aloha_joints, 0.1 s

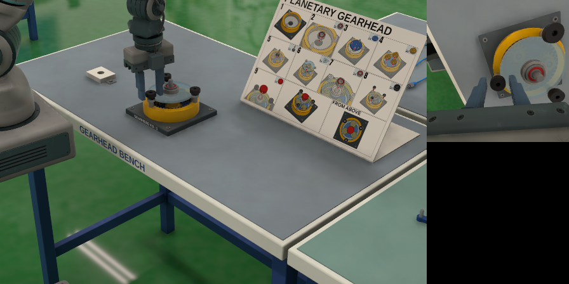R joints 30 24 25 134 -24 25 -72, 412 -49 83, 1 0 -100, 100 -6 1, 38. Torso joints 574. Base. Camera -394 -1373 843, 52 69 -50, 80 -60 1
[0.526, 0.422, 0.436, 2.341, -0.413, 0.439, -1.255, 0.34, 0.574, 0.000, 0.000, 0.000]

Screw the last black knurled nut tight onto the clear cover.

[0.659, 0.454, 0.593, 2.344, -0.575, 0.468, -1.667, 0.34, 0.574, 0.000, 0.000, 0.000]
